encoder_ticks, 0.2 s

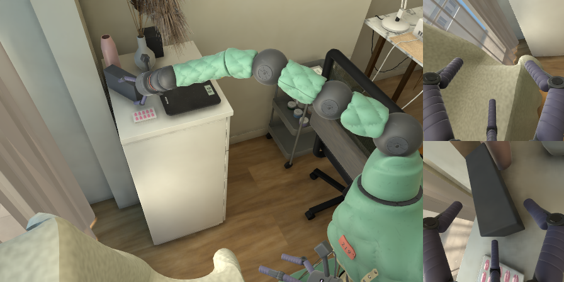R joints 44 62 -11 52 106 -15 65, 638 -837 60, 49 -67 -56, -81 -59 0, 102. L joints -1 -2 41 119 120 38 -3, 479 3 149, 58 -71 -40, -81 -55 -18, 102. Torso joints 263. Camera 681 208 896, -21 -62 -75, -94 34 -1
2553,2757,1924,2644,3257,1880,2793,102,2038,2021,2515,3403,3418,2475,2013,102,263

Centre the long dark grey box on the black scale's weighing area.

2555,2826,1906,2538,3425,1861,2616,102,2039,2021,2514,3404,3417,2476,2014,102,263
